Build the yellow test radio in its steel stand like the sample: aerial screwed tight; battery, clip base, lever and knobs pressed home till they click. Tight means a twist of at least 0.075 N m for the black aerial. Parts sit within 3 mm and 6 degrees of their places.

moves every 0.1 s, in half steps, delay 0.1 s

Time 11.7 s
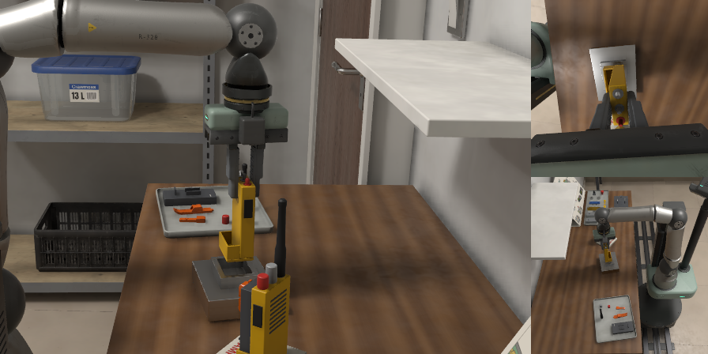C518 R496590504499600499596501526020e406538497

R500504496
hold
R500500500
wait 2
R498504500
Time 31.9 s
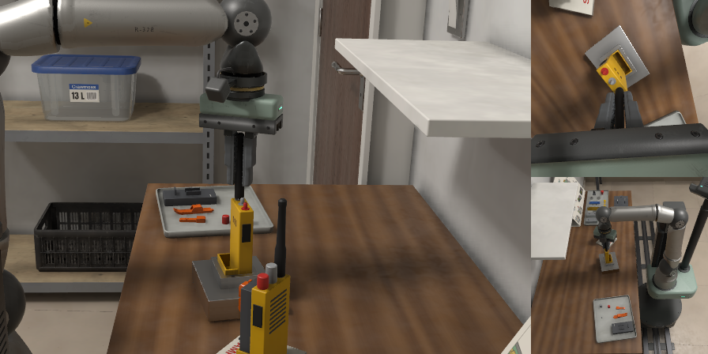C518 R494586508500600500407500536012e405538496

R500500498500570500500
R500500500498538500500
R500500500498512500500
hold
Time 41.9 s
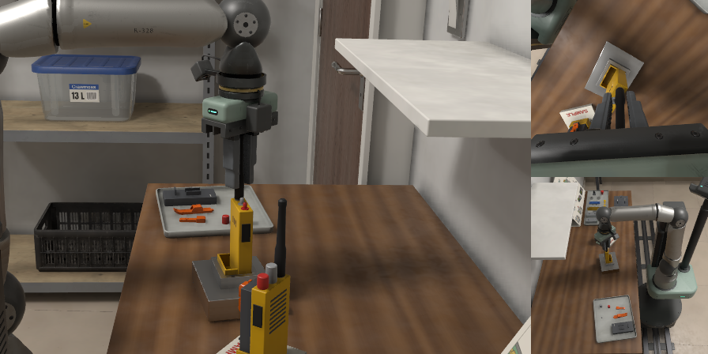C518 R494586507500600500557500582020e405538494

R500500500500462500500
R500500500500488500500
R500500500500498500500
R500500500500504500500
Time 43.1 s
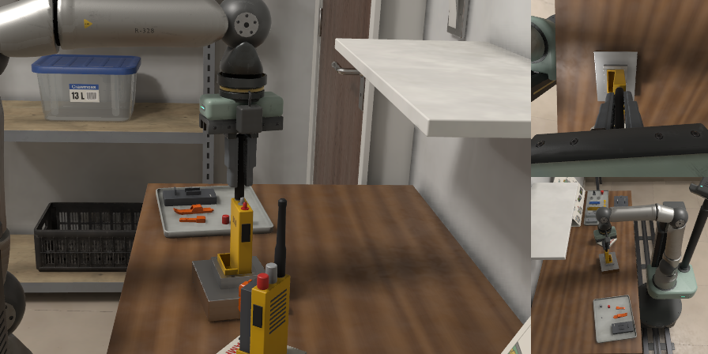C518 R494587507500600500593500536012e405538494

R500500500500618500500
R500500500500618500500
R500500500500616498500
R502500500500616498500
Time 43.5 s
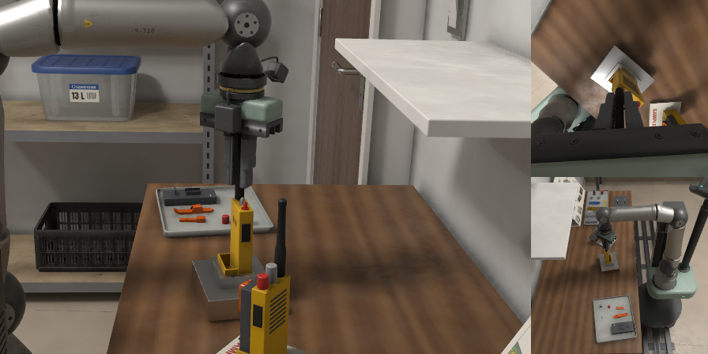C518 R494587507499600500580500440012e405538495

R502500500500616500500
R502500500500616500500
R500500498500618498500
R500500498500616498500
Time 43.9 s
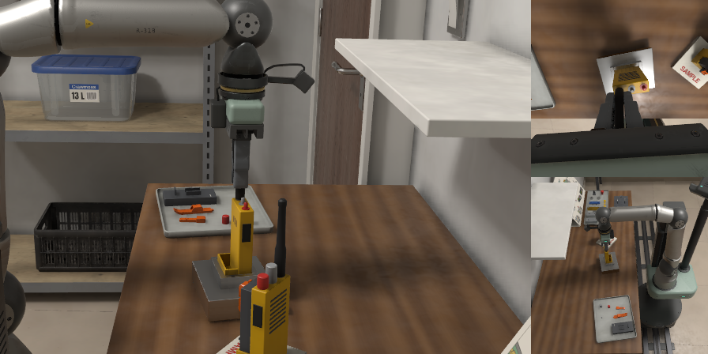C518 R494587508499600500505500400012e405538495

R502500500500616498500
R502502500498618500500
R502502498498616500500
R500500498498616498500
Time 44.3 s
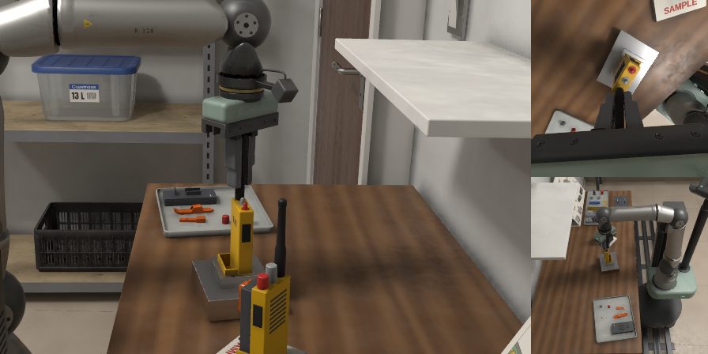C518 R494587508500600500426500433012e405538495

R500502498498616498500
R500502498498618500500
R500502498500616500500
R500502498500612500500
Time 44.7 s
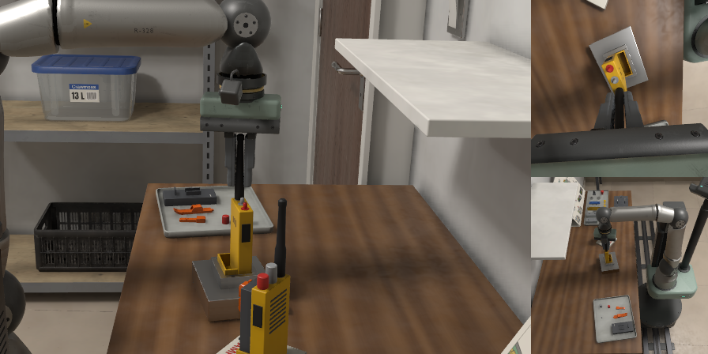C518 R494587508500600500400500504013e405538495

R500502498498594500500
R500502500498570500500
R500500498498540500500
R500500498
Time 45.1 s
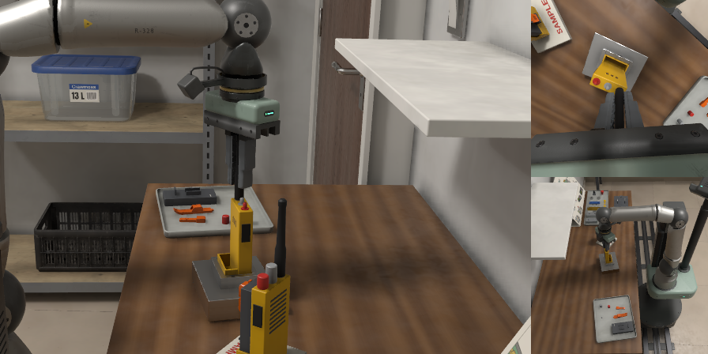C518 R494587508500600500434500575013e405538495

hold
hold
R500500498500500500510
R500500498500500500508
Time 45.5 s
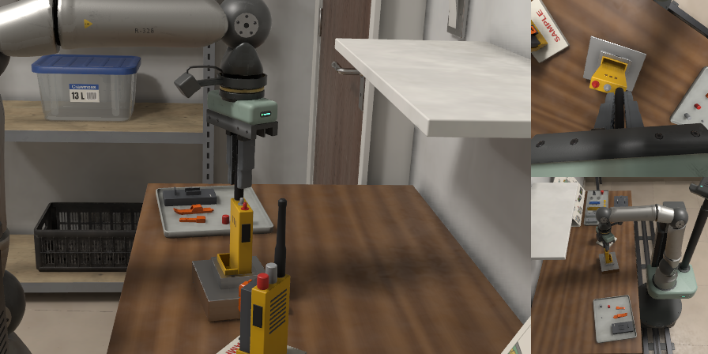C518 R494587508500600500439500579013e405538495

hold
hold
R500500502498486500500
R500500502500460500500
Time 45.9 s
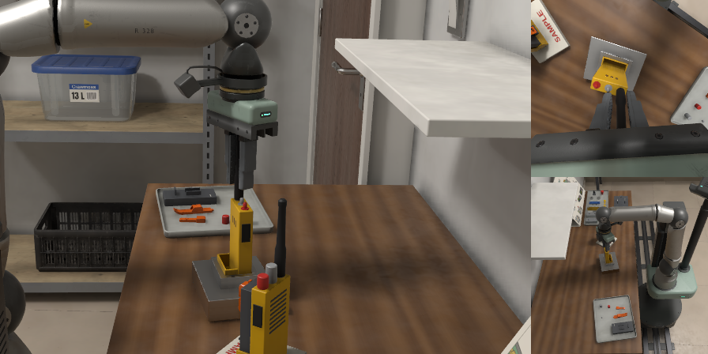C518 R494587507500600500439500579021e405538495

R500500500500430500500
R500500500500404500500
R500500500500388500500
R500500500500384500500
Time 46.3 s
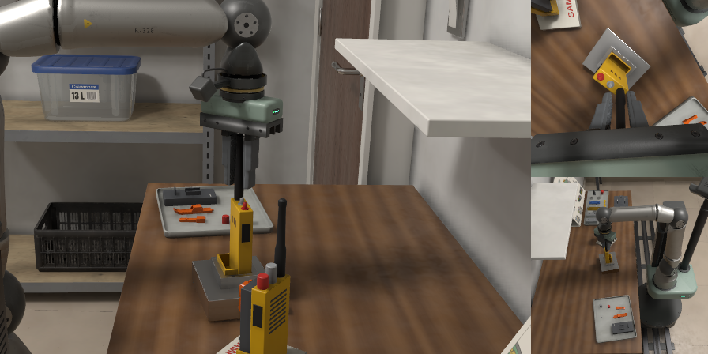C518 R494587507500600500409500541021e405538495

R500500500500384500500
R500500500500384500500
R500500500500384500500
R500500500500384500500
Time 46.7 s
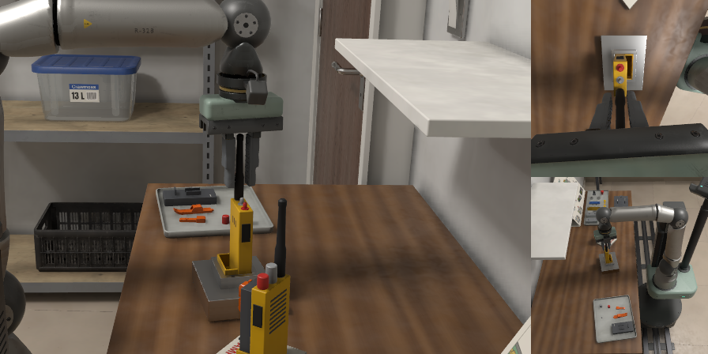C518 R494587507500600500411500455021e405538495

R500500500500384500500
R500500500500382500500
R500500500500384500500
R500500500500384500500
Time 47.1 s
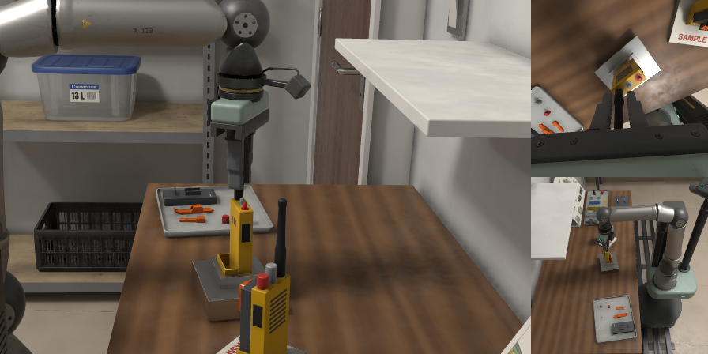C518 R494587507501600500478500402021e405538494

R500500500500384500500
R500500502500382500500
R500500500498382500500
R500500498498384500500e499500508
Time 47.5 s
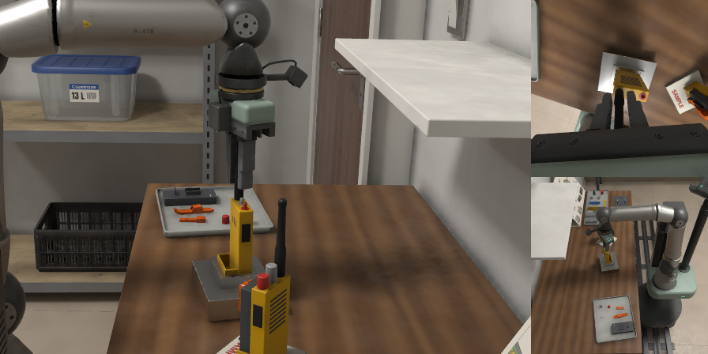C518 R494587508500600501562500422021e405538494

R500500500500384500500
R500502500500384500500
R500500502500384500500
R500500500500384500500
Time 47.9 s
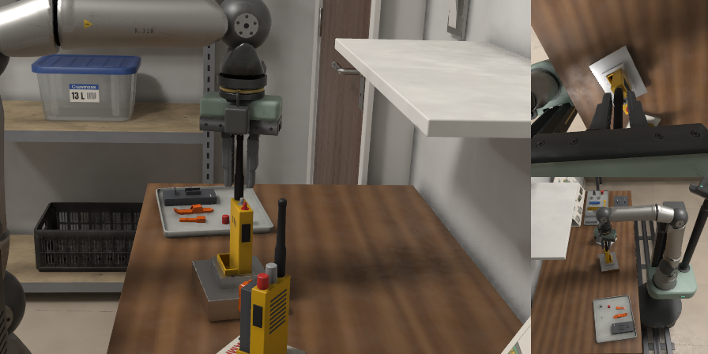C518 R494587507500600500600500498021e405538495

R500500498500384500500
R500500500500384500500
R500500500500396500500
R500500500500416500500
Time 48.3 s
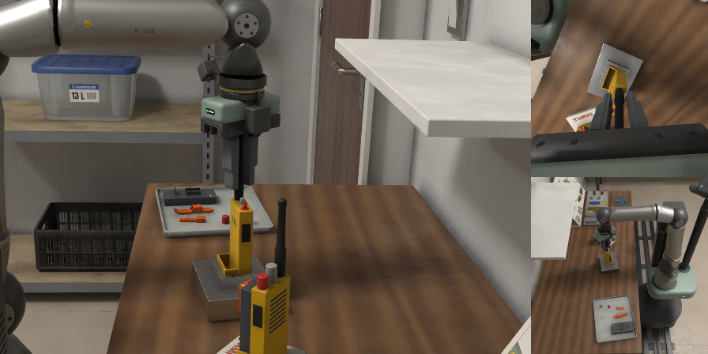C518 R494587507500600500565500576021e405538495

R500500500500444500494
R500500500500476500500
R500500500500496500494
hold
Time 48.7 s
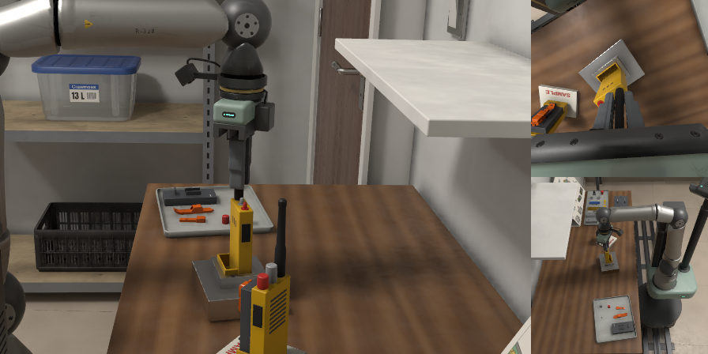C518 R494587507500600500527500596015e405538495

R500500500500500500496
hold
R500500500500514500496
R500500500500540500500
R500500500500570500500
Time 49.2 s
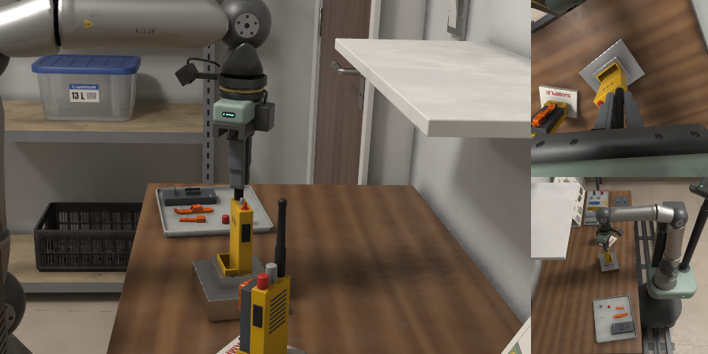C518 R494587507500600500528500596013e405538495

R500500500500598500500
R500500500500612500500
R500500500500616500500
R500500500500616500500
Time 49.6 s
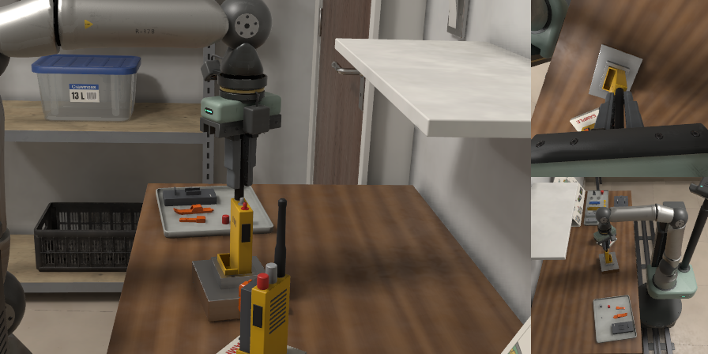C518 R494587507499600500584500555013e405538495

R500500500500616500500
R500500500500616500500
R500500500500616500500
R500500500500618500500
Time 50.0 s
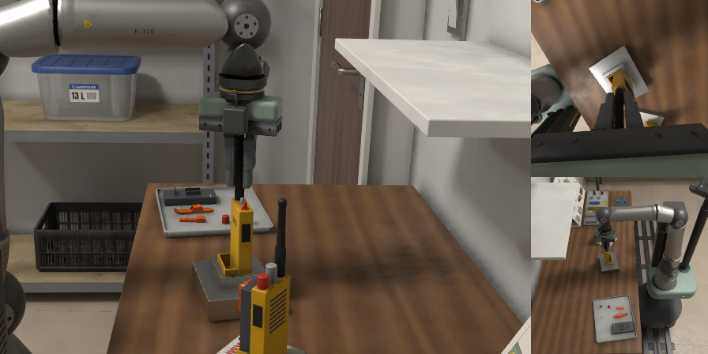C518 R494587507500600500598500481013e405538495

R500500500500616500500
R502500500500616500500
R502500500500618500500
R500500498500616500500
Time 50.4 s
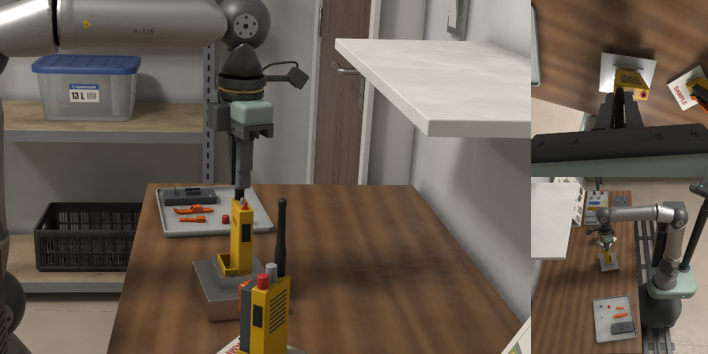C518 R494587508500600500537500407013e405538495

R500500498500616500500
R500500500500616500500
R500502500498616500500
R500502500498616500500
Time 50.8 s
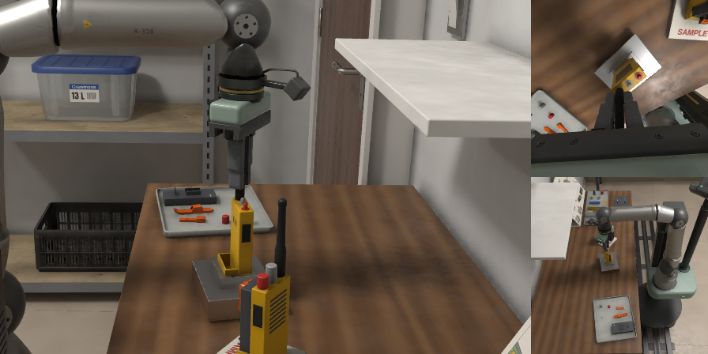C518 R494587507500600501452500412013e405538495

R500500498500618500500
R500500498500618500500
R500500500500618500500
R500502500500618500500
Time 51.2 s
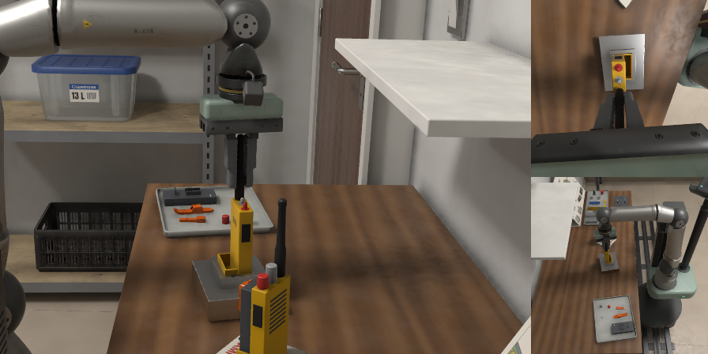C518 R494587507500600500404500471013e405538495

R500502500500618500500
R500500500500606500500
R500500500500584500500
R500500500500556500500
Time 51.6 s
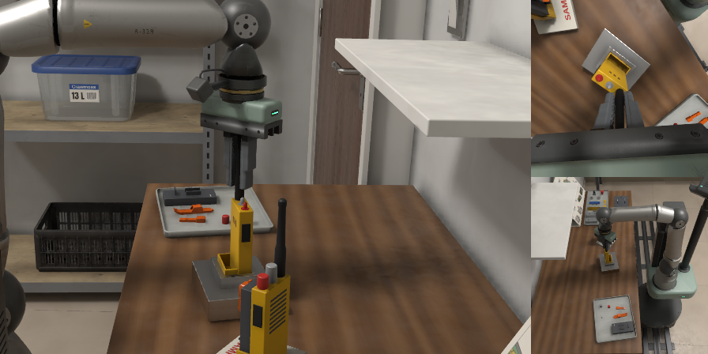C518 R494587507500600500421500562013e405538495

R500500500500526500500
hold
hold
R502500500500500500513
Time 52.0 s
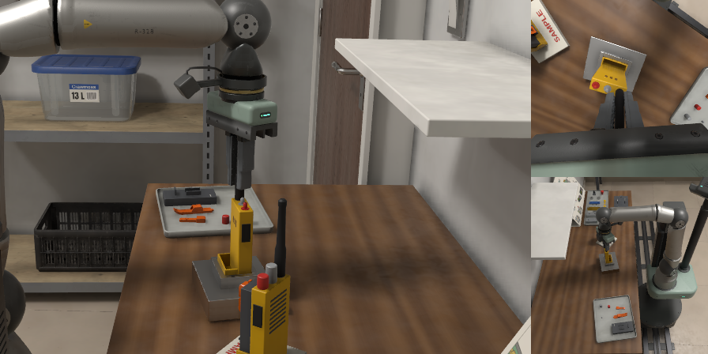C518 R494587507500600500439500579013e405538495

hold
hold
hold
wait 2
R500484500
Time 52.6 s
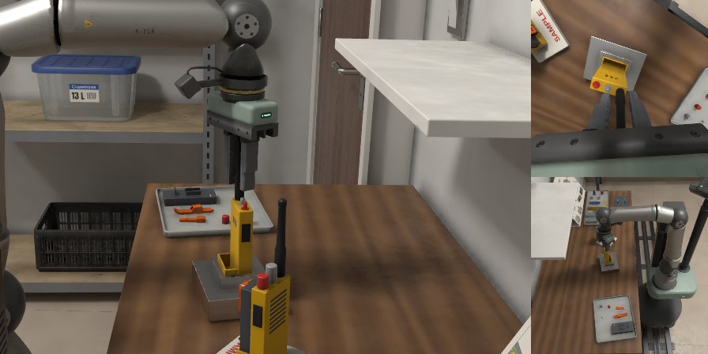C518 R494587507500600500439500579026e405538496

R500466500
R500450500
R500440500
R500436500
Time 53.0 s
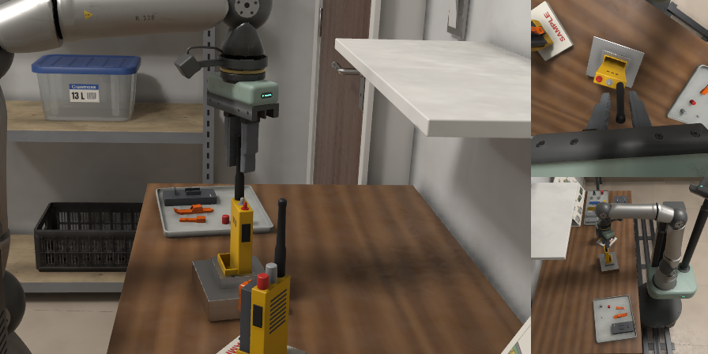C518 R494580507500600500439500579026e406538496

R500438500
R502450504500498500500
R505464514500492498500
R512478535500478498500
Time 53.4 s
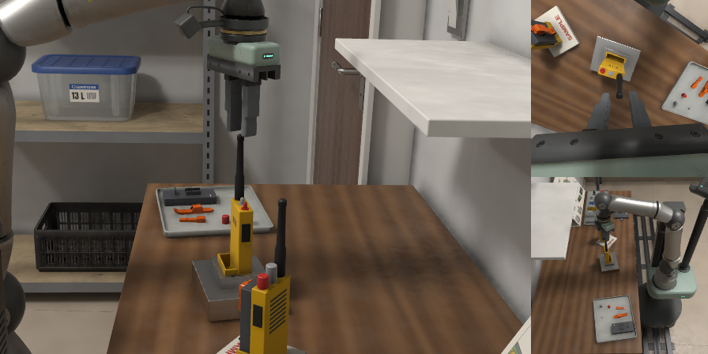C518 R494567508500600500438500579026e409538498

R516490555502466498500
R519504573504454498500
R518512583504448496500
R516520589506446496500
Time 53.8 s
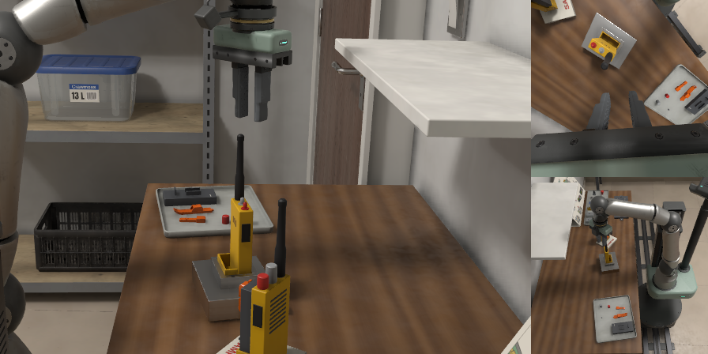C518 R498565521502600502418500557026e414539502

R512524589508444497500
R508530587510444497500
R506534587510446497540
R500536584512446499540
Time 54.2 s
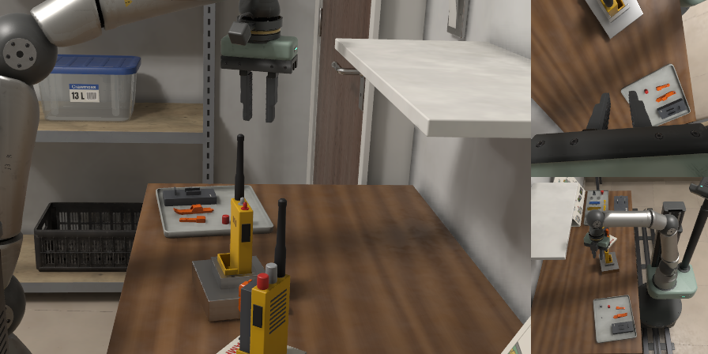C518 R500571541502600509402500518026e417540506

R494540584512446501532e515504511
R490542582514448501500
R489542577514448501500
R483544577516446503500
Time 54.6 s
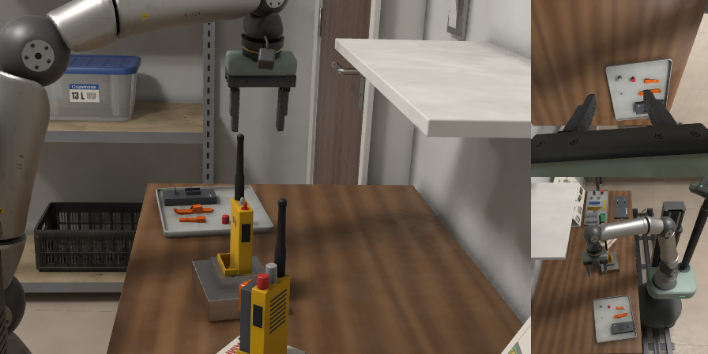C518 R499580559496598518403500477067e421541510

R479546575516446507500
R477546571515448509500
R473546568513448509500
R470546564513446511500
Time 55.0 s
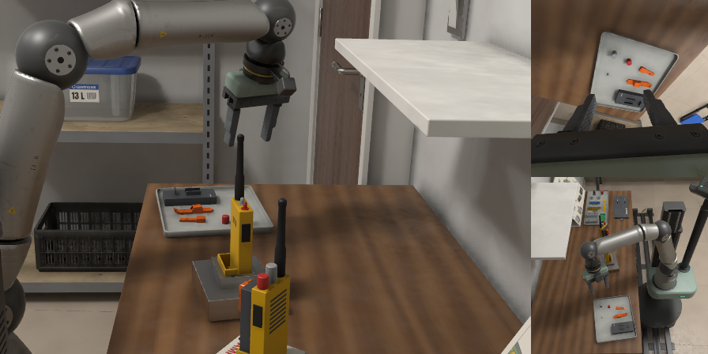C518 R494590575482595524420500440067e426543515

R468546562513446513500
R466544558511448515500
R464544554511448517500
R466544552509446517500
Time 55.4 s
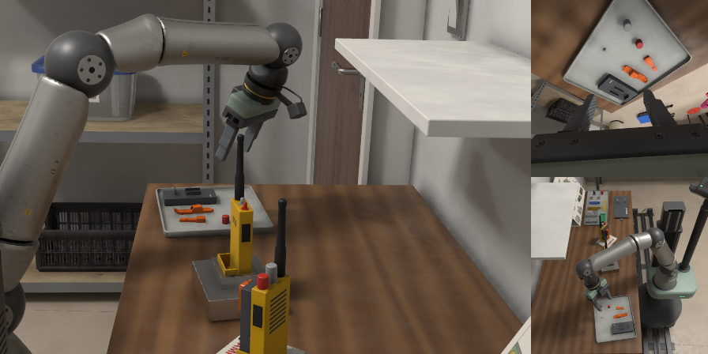C518 R487600589463590521450500413067e434547522

R467542548507446517500
R465542544505448518500
R465540540503448518500
R470536536501450518500
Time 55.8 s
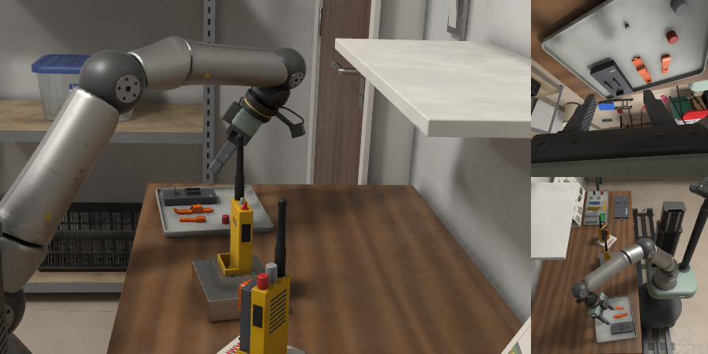C518 R479609599445583506489500401067e443555532

R474532530499458516500e537552547
R481524521499470510500
R489516511500482506500
R494508506500490504500
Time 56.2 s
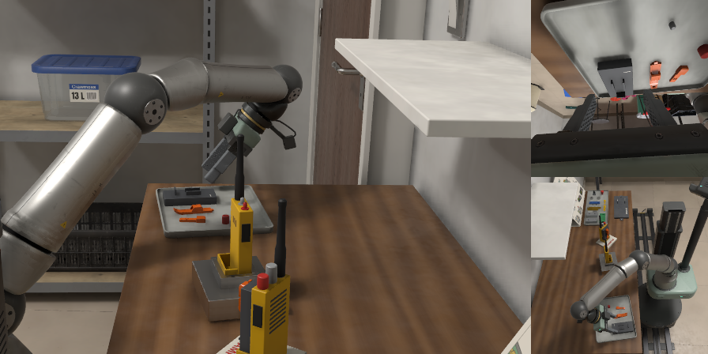C518 R474615604438578490516500401067e450566542

R498506502
R498502500
R500500500500500500500
hold
hold
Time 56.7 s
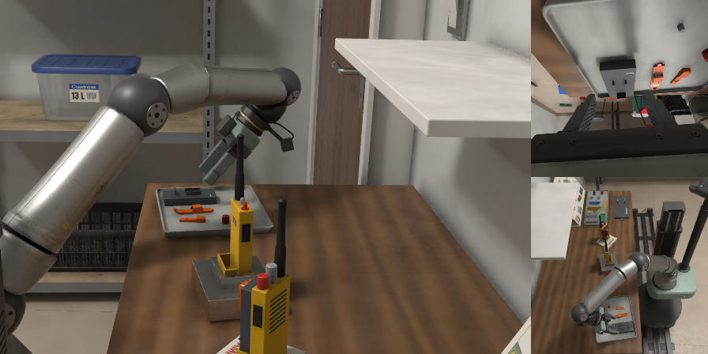C518 R473616605437577487521500402067e451567544

R496516498
R490532495
R488538495
R486538497
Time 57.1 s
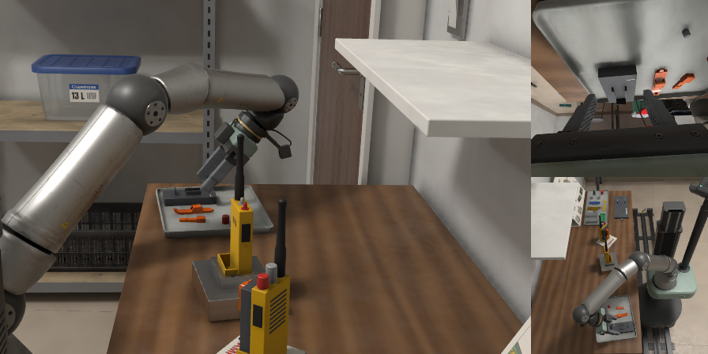C518 R472621604437577487521500402067e451566544

R488530499
R492520499
hold
R500502498498498500500
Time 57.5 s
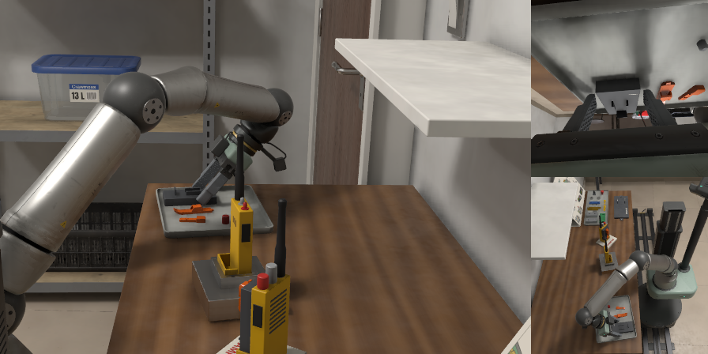C518 R470627604437577487521500402067e450566543

R500500500500498500460
R500500500500500500460
R500500500500500500460
R500500500500500500490
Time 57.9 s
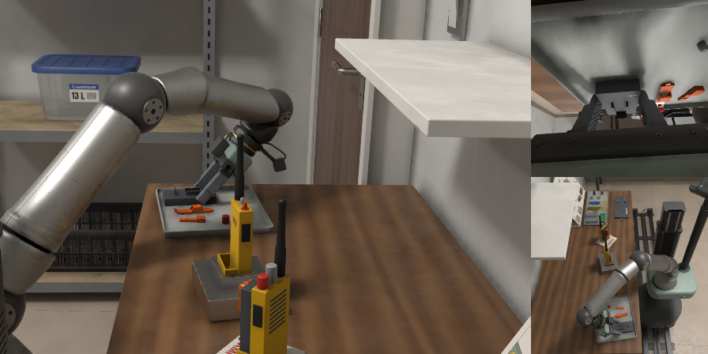C518 R470627604437577486521500402051e450566543

R498500500500500500490
R498500500500500500490
hold
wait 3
Re506500494
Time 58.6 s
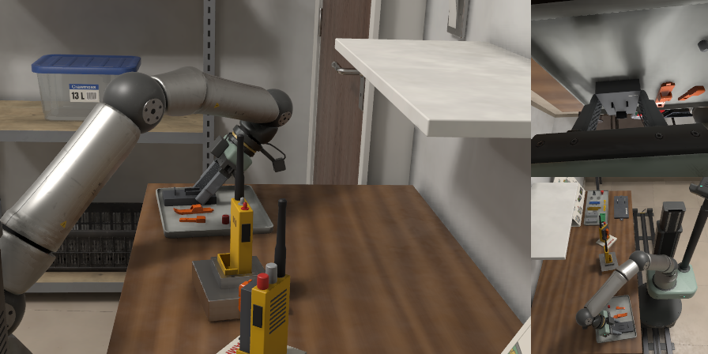C518 R470627604437577486521500402051e450566543

Re515502487
R502500500e521504483
Re523506484
Re521506481
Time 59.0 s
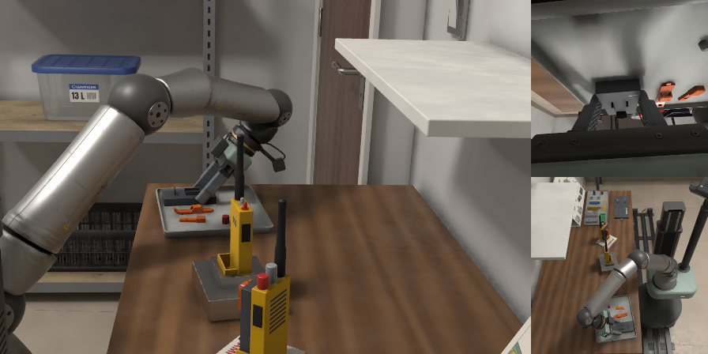C518 R469627604437577486521500402051e452566541

R500494500e521508483
R500482500e513504485
R503468492e501494488
R505462478500500498500e491482479
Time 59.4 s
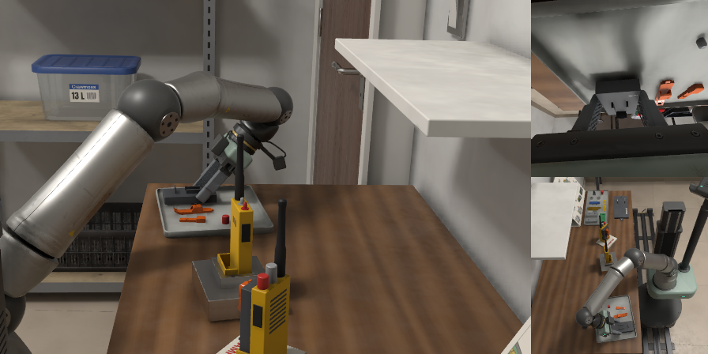C518 R470625604437577486521500402051e457567538

R509456457500500496500
R511448429500500494500
R514444409503500490500
R513444399503498490500
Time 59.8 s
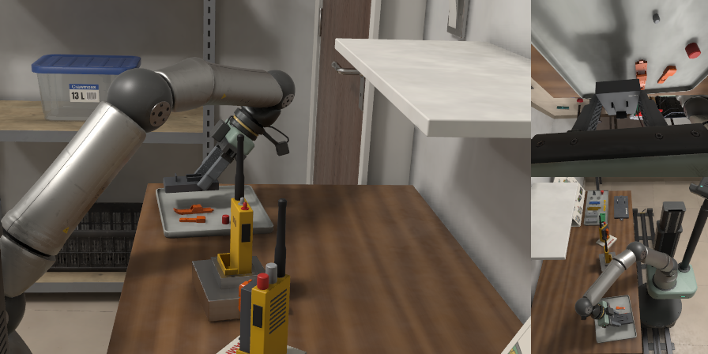C518 R471615595439579487521500402051e453560530

R511446395501498490500
R509446392501498490500
R507446390503498488500
R505448390503500486500
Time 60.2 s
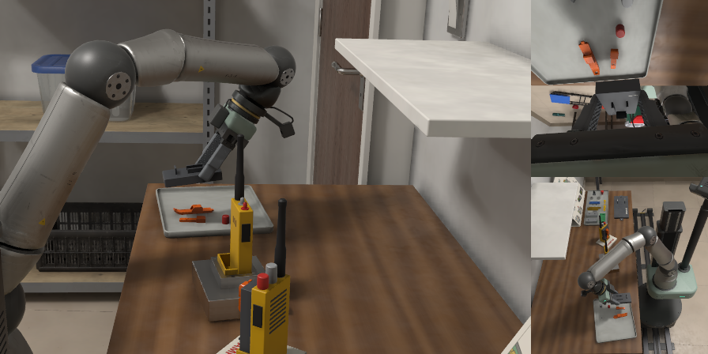C518 R474603572446583488522500402051e441548516

R505450390503500486500
R505454390503498484500
R504456388503498480500
R504458388504498474500
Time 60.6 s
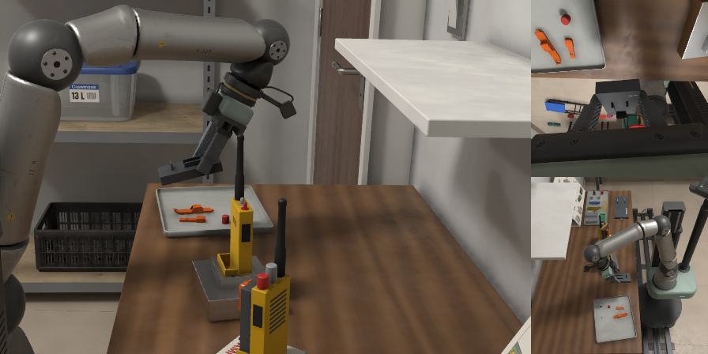C518 R475593547456589491522501403051e424541505

R506462388506498470500
R505468390509498462500
R507476396509500457500
R508486408509500451500
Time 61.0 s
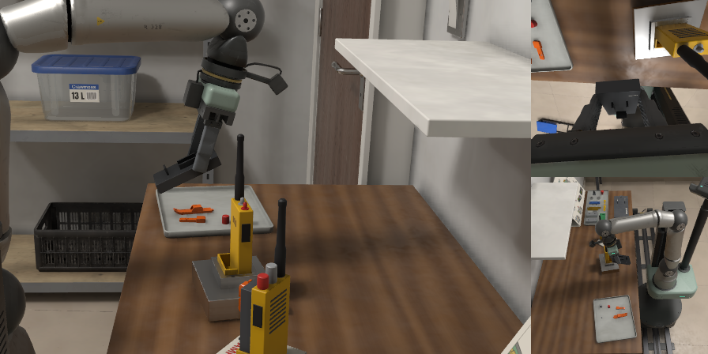C518 R476584523478597496524501403051e403538500

R511496423512498447500e389512505
R514504441514498445500
R517512457514500445500
R518518469514500445500
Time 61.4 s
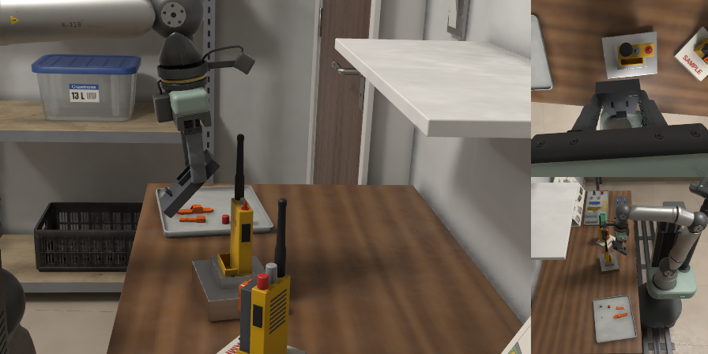C518 R478583507512599504525501403051e380540500

R519522479514500445500
R523528490514500445500
R524530498514500447500
R526532506511500455500e453524479
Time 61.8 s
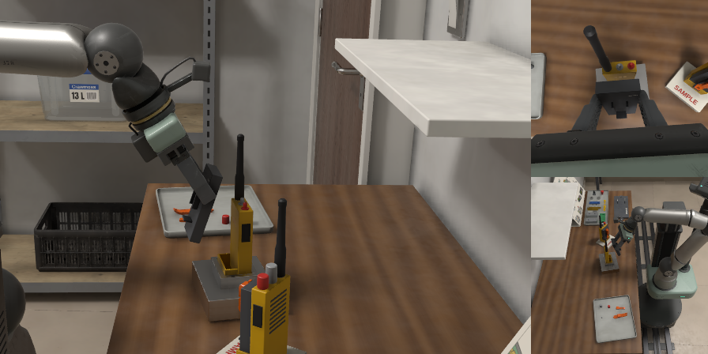C518 R483588500555582515525501403051e360546498

R525530510508500466500e477514478
R522522507505500482500e497502484
R516514507
R510508505
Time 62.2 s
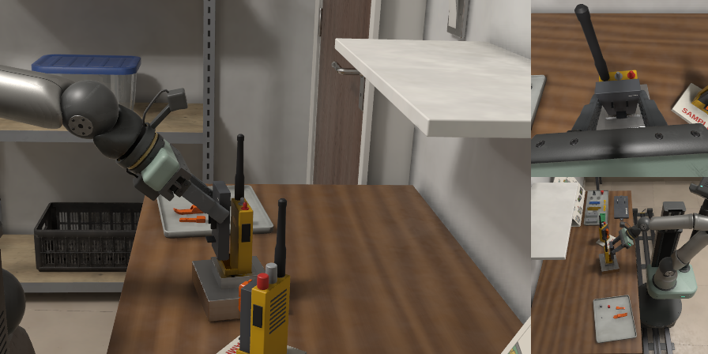C518 R488594501574564520525501403051e354550493

R506504502
R504502502500500498500
R502502502
hold
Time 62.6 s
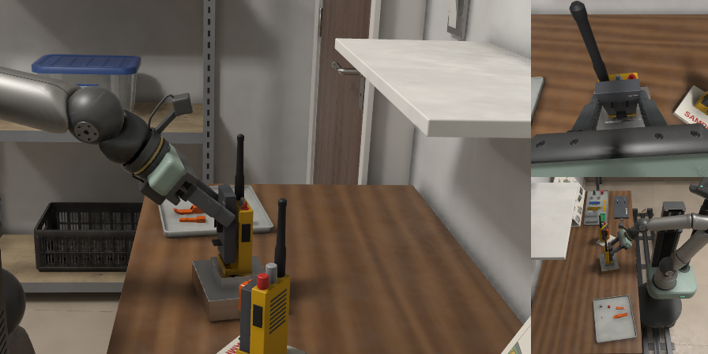C518 R490596502574564520525501403051e356549493

hold
R504502500500498502500
R506506500
R504506500
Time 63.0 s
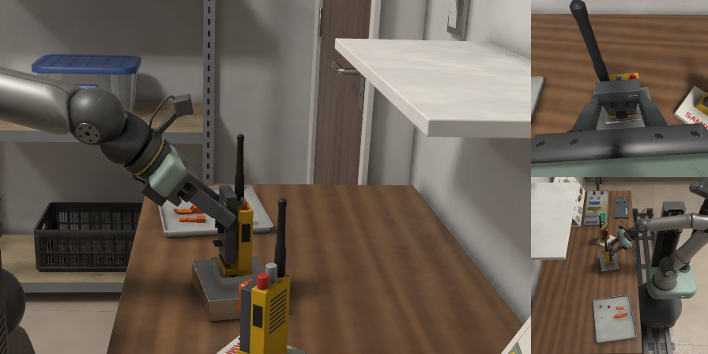C518 R490596502574564520526501404051e357549492

R500506500
R500508500
R500510500
R500512500
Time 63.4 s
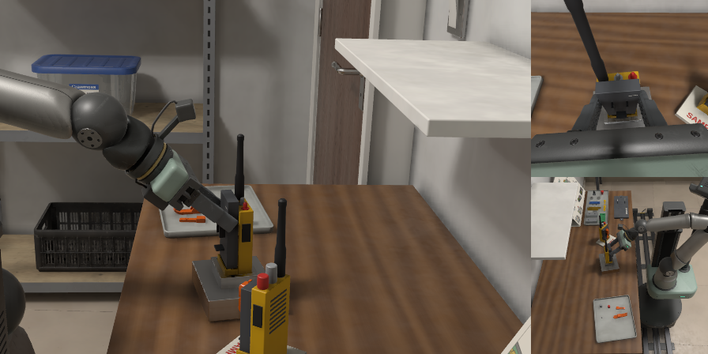C518 R491598502574564520526500404051e357548492

R500512500
R500508500
hold
hold
R502512502
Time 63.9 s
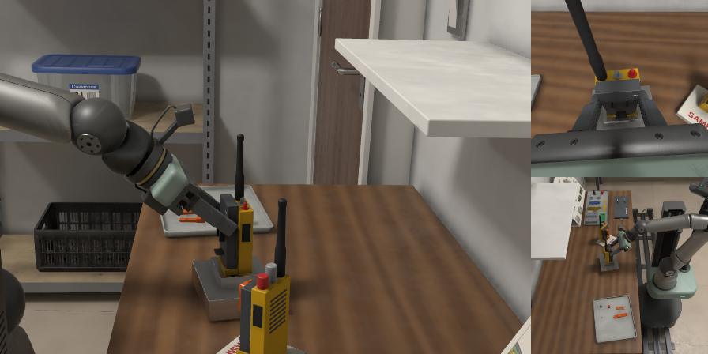C518 R490599502574564520526500404051e357548491

R500520502
R500526500498500504500
R500524500
R500528500500500506500
